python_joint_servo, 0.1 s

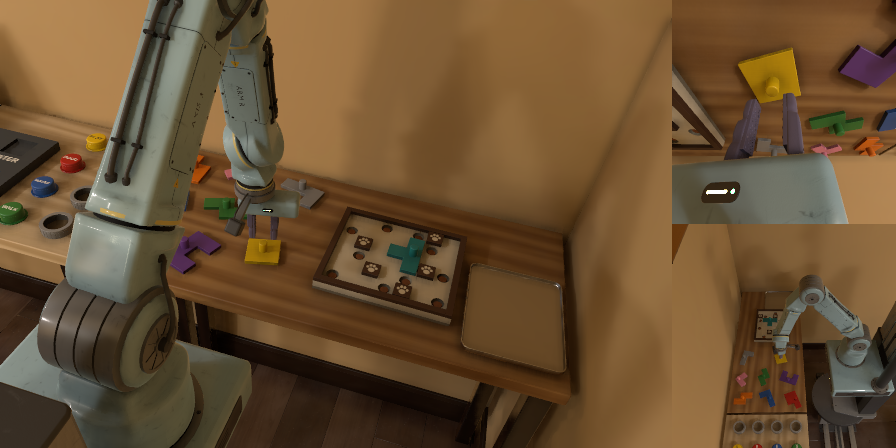R joints 3 35 3 129 -9 18 -15, 452 -2 54, 0 1 -100, -24 97 1, 28. Torso joints 525. Base. Camera -249 -307 726, 74 16 -65, 28 -96 7
arm.servo_j([0.053, 0.612, 0.053, 2.248, -0.155, 0.322, -0.263])
arm.gripper.move(0.028)
torso.move(0.525)
base.move(0.000, 0.000, 0.000)

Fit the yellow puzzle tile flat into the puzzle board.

arm.servo_j([0.062, 0.625, 0.053, 2.247, -0.155, 0.308, -0.266])
